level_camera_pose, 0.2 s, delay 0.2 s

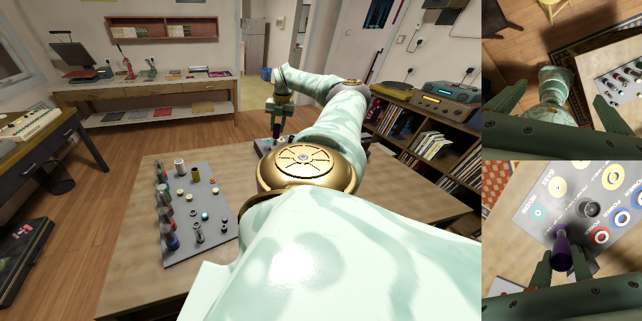R 156 369 681, 0 100 0, 93 0 -36, 30. L -346 169 21, 0 100 0, 31 0 95, 110. Base. Head -72 39. Camera 546, 0 63 78, 100 0 0
R539592420500600500593500464030 L414542255500600500531500595110 B500500500 E500500

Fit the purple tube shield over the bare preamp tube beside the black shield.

R539602420500600500593500464000
